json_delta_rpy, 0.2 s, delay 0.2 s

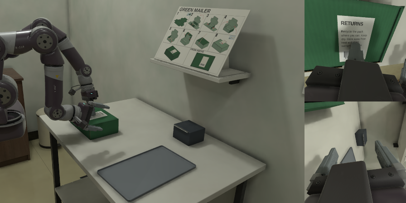R 439 -219 153, 94 1 -34, 34 1 94, 94. L 486 -17 93, 7 -26 -96, -8 -96 25, 0. Base. Camera -78 -1215 632, 59 74 -33, 79 -61 5

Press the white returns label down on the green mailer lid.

{"left": {"position": {"x": -3.3, "y": -0.6, "z": 9.7}}}
